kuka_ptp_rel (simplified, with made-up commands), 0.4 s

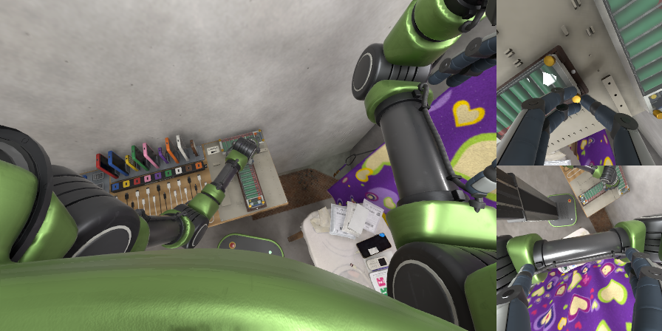R joints -3 76 130 -2 114 2, 271 -207 1622, 0 0 -100, 100 0 0, 126, tips 0 -75 146, 12 74 147, -12 74 147. L joints -19 4 79 -8 -44 -168, 529 74 901, 0 0 -100, 98 -20 0, 1, tips 0 10 146, 12 -12 147, -12 -4 145. Torso joints 832. Base. Head 10 66. Camera 93 10 1814, 40 7 -91, 17 -99 0

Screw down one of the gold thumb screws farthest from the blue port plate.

L: PTP_REL {A1 -4.74, A2 2.60, A3 -1.71, A4 -24.82, A5 -15.35, A6 44.46}
L: GRIP(15.8)
L: SET_thumb({thumb_x 0.0, thumb_y 5.1, thumb_z 0.4})
L: SET_index({index_x 0.0, index_y -4.9, index_z -0.4})
L: SET_middle({middle_x 0.0, middle_y -11.5, middle_z 1.1})
